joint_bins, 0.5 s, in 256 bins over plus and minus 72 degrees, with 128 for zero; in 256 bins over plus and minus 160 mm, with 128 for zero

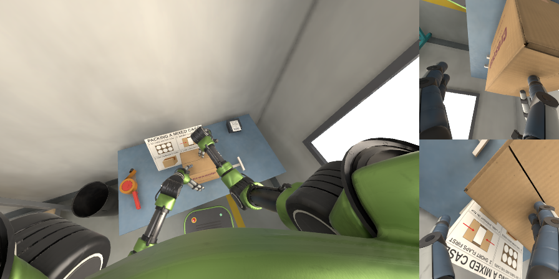R joints -25 11 85 -33 -74 -121, 550 -63 279, -1 1 -100, -86 51 1, 126, tips 0 -79 143, 12 82 142, -12 78 145. L joints -27 -29 118 -9 -42 -119, 348 28 286, 11 -55 -83, 96 28 -6, 126, tips 0 79 144, 12 -78 144, -12 -78 145. Torso joints 838. Base. Camera 99 -11 1113, 51 -9 -86, -17 -99 0

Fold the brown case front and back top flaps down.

128 129 133 129 123 124 242 128 137 130 128 115 131 128 121 130 127 127 135 128 122 128 241 128 123 128 128 137 129 128 138 130 128 128 128 128
